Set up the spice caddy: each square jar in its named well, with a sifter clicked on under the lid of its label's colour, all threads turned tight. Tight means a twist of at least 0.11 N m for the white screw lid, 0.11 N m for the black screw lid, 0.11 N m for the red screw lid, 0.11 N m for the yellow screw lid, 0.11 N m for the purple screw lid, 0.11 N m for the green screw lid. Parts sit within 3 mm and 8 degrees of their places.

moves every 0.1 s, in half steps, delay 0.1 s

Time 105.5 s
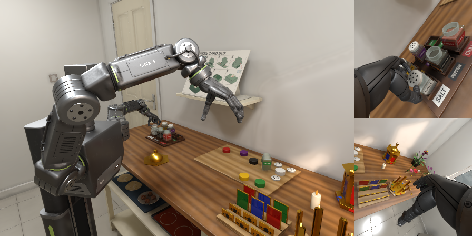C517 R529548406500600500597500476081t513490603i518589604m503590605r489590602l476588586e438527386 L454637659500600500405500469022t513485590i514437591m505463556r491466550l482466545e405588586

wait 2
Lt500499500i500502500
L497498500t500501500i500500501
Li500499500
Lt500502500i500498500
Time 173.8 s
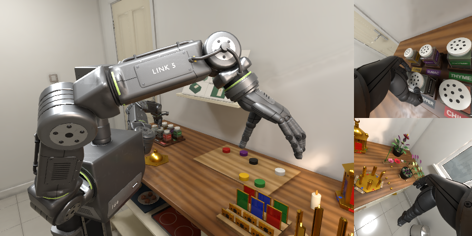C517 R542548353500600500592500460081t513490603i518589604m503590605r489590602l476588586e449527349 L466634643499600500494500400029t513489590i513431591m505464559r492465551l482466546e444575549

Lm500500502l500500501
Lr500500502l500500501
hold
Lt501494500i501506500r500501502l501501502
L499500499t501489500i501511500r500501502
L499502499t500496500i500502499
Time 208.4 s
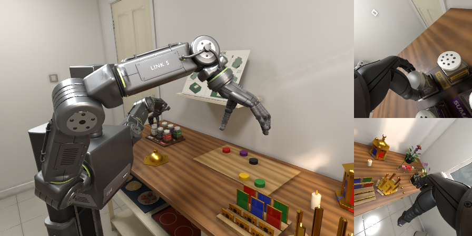C517 R538548383500600500596500471081t513490603i518589604m503590605r489590602l476588586e446527368 L455635658499600499571500430053t513493604i520428605m506428606r492466555l482467549e450577570

L497498497500524500500t500488500i500512500m500512500l500500501
L497498497500546500500t500501500i500512500m500507500
L497498497500576497500t500495500i500501500m499503499e438444490
L497500497500606497500t500485498i499503499m499505498r500499498l501500498
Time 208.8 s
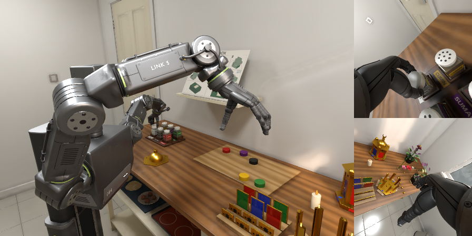C517 R538548383500600500596500471081t513490603i518589604m503590605r489590602l476588586e446527368 L455635659499600499559500419042t513491605i520437606m506435606r492466555l482467550e447573570

L499500496500626497500t501475495i499505498m500507497r500500497
L496498496501636499500i499508498m500509497
L496498498501638499500t501477495i499511498m500513497r500500498l501500498
L494498500501640499500i499512498r500500498
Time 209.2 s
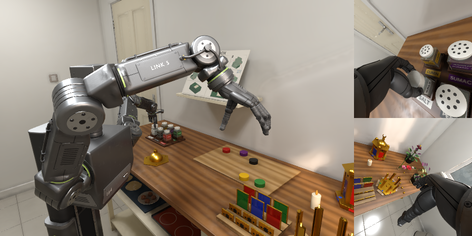C517 R538548383500600500596500471081t513490603i518589604m503590605r489590602l476588586e446527368 L455635658499600499493499400040t513487604i520435605m505433606r492466553l483467548e431569568

L494500500501616499500m500514496r500500498l500500498
L496502498503574497500t500478495m500513496r500500498l500500498
hold
L499500496501512499500r500500498l500500498
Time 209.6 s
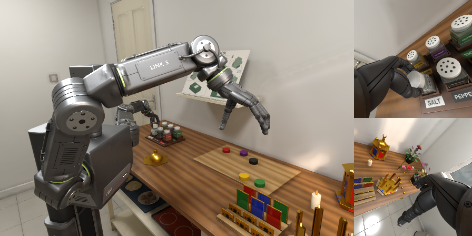C517 R538548383500600500596500471081t513490603i518589604m503590605r489590602l476588586e447527368 L455635658499600500438499421040t513488604i520436605m505435605r492466550l483467546e423585569

hold
L499498499
hold
Lt500483497i499508499m500509498r500499499l500499499
L499498499500496500500t500494500i500503500m500503500r500499500l500499500
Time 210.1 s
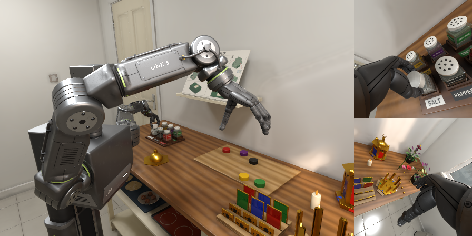C517 R538548383500600500596500471081t513490603i518589604m503590605r489590602l476588586e447527368 L455635658499600500436500423040t513488604i520436605m505435605r492467549l482467544e423587569

L499498501500488500500t500501500i500499500m500499500r500500501l500500501
L497498500500466500500t500501500i500499500m500499500r500501501l500501501
L497500500500444500500t500501500i500498500m500498500
L499498499500418500500t500501500i500497500m500497500e509418489
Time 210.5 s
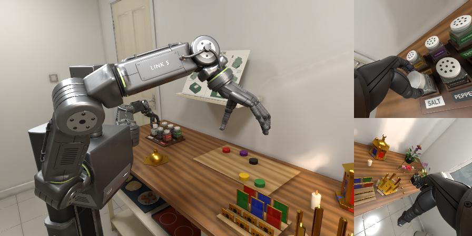C517 R538548383500600500596500471081t513490603i518589604m503590605r489590602l476588586e447527368 L455635659499600500441499419044t513490605i520435605m505433606r492466549l482467545e422585569

L499498499501400499500t500504500i500494500m500494500r500500501
L500500497501390499500r500500502l500500502
L497500497501384499500t500502500r500499504l500500503
L497500497501382501500l501500502
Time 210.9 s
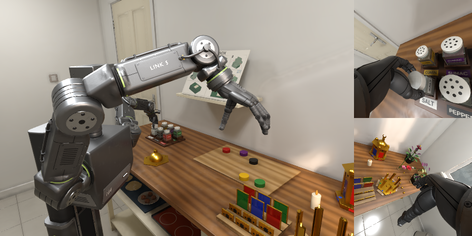C517 R538548383500600500596500471081t513490603i518589604m503590605r489590602l476588586e447527368 L455635659499600499489499401052t513494605i520429606m505428606r492467550l482468545e427571568

L496498498501388501500t500499500r499500503l501500501
L497500500503420500500l500500501
L497498500503456500500r500500502
L497498497l500500502
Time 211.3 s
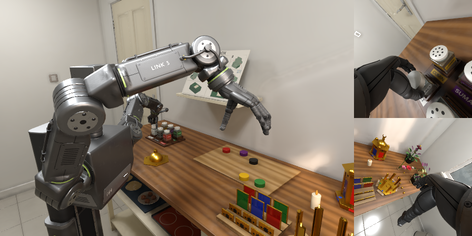C517 R538548383500600500596500471081t513490603i518589604m503590605r489590602l476588586e447527368 L455635659499600499548500412053t513494605i520429605m505427606r492467554l482468548e443569569

L497496497
hold
hold
L499500499499504499500t500495500i499505500m500506500
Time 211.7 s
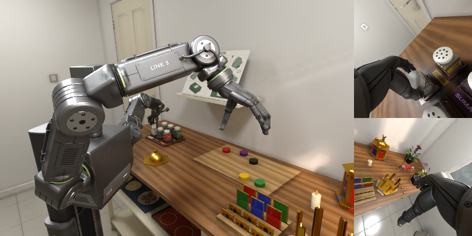C517 R538548383500600500596500471081t513490603i518589604m503590605r489590602l476588586e446527368 L455635658499600500555501416053t513494605i520429605m505427606r492466555l482468549e445570569

L499500499499512499500t500489500i499511500m500511500
L497498497500528500500t500489500i500512500m500512500
L497496497500544500500t500497500i500509500m500507500
L497498497500556500500t500493499i500502499m500503498
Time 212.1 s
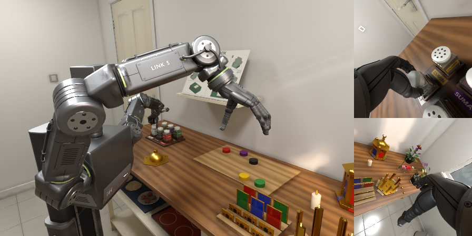C517 R538548383500600500596500471081t513490603i518589604m503590605r489590602l476588586e447527368 L455635659499600499549500413042t513489605i520435606m505434606r492466555l482468550e443570569

L497498497500560500500t501483497i499504498m500506497r500500498l500499498
L497498497501560499500t501475495i499507498m500508497l501500498
L499498499501560499500t500478495i499510498r500500497l501500498
L497498500501560499500t499478495i499511498m500512497l501499498
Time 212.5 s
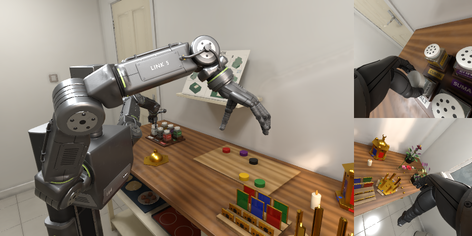C517 R538548383500600500596500471081t513490603i518589604m503590605r489590602l476588586e447527368 L455635658499600500519500402040t514488605i520435605m505435605r492466554l482467548e435568568

L497498500500560500500r500500498l500500498
L497498500500562500500r500500498l500500498
L499498499500560500500
L499498499500490500500t492478495m502510497r500500498l500499498
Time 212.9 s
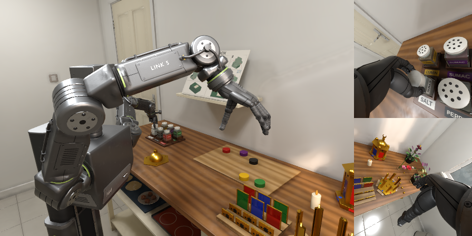C517 R538548383500600500596500471081t513490603i518589604m503590605r489590602l476588586e447527368 L455635658499600500485500401040t519488604i520436605m503436605r492466551l482467546e425572568

Lt489478495r500500498
Lt488478495r500500498
hold
hold
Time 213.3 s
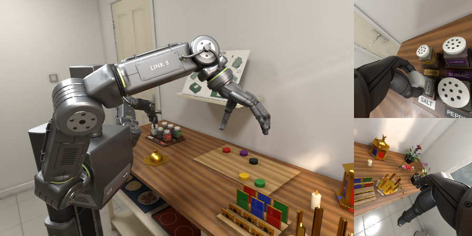C517 R538548383500600500596500471081t513490603i518589604m503590605r489590602l476588586e447527368 L455635658499600500489500401040t514488604i520436605m505435605r492466549l482466544e426572568

Lt496484497i500507499m501508498r500499499
L496496498t499495500i500502500m500502500r500499500
Lt500501500i500499500m500499500r500500501
L497494497t500501500i500498500m500499500r500501501
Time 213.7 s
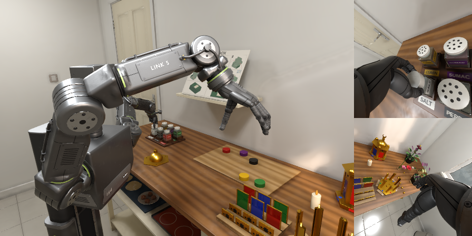C517 R538548383500600500596500471081t513490603i518589604m503590605r489590602l476588586e447527368 L455635658499600500490500401041t514489605i520436605m505435605r492466548l482466544e426572568

L499478496t499501500i500498500m500498500
L504460493501504499500t499502500i500498500m500498500
L518452481501510499500t499505500i500494500m500494500r500500501l500500501
L536454466500518500500t499510499i500489500m500489499r500500502
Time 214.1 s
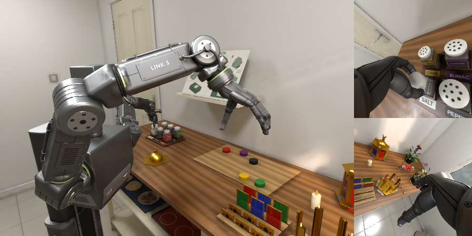C517 R538548383500600500596500471081t513490603i518589604m503590605r489590602l476588586e447527368 L455633658499600500489500401045t514491605i520434605m505433606r492466549l482466544e426570567

L560466444499530499500t499513500i500484501m500485500r499499504l500501504
L581478426499540499500t499512500i500486500m500487500r499500503e485460481
L596488412499546499500r500500503
L603496405500548500500r500500502l500500501
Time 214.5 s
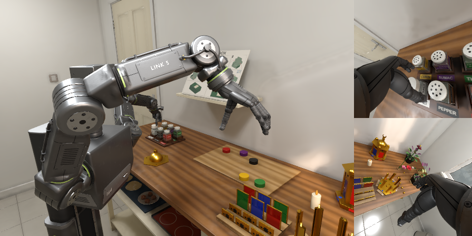C517 R538548383500600500596500471081t513490603i518589604m503590605r489590602l476588586e447527368 L464627651499600500475500403075t513505605i520417606m505417606r492466553l482467547e423564565

L607500404499550499500r500500502l500500501
L607502404499550499500l500500501
L607502404499550499500l500500501
L606504403499548499500l500500501
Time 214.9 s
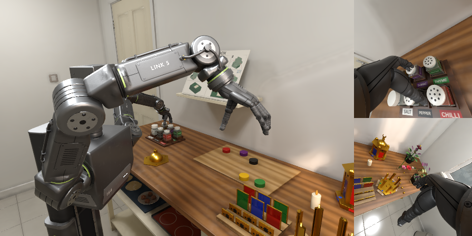C517 R538548383500600500596500471081t513490603i518589604m503590605r489590602l476588586e447527368 L482626636499600501449500414080t512507604i520415605m505414605r492466555l482467549e423559562

L606504403499546499500
L606506403499546499500
L607510404499544499500e536510512
L607514404499542499500e543512514
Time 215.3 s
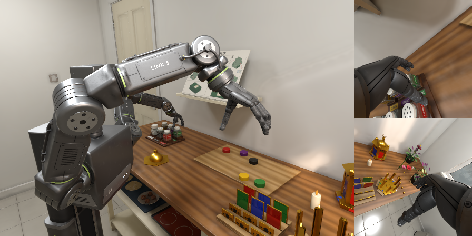C517 R538548383500600500596500471081t513490603i518589604m503590605r489590602l476588586e447527368 L500627620499600501428500430080t512507604i520414605m505414605r492466555l482467549e425559563

L606516405499540499500e552514514
L606518405499540499500
L605518404499538499500
L605518404499536499500
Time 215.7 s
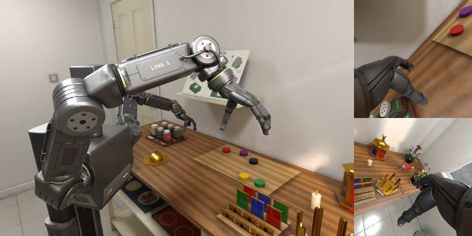C517 R538548383500600500596500471081t513490603i518589604m503590605r489590602l476588586e447527368 L518630605499600501414499449080t512507604i520414605m505414605r492466555l482467549e433561565

L605518404500534497500
L603518405500532497500
L604518407499530499500
L604518407499528499500
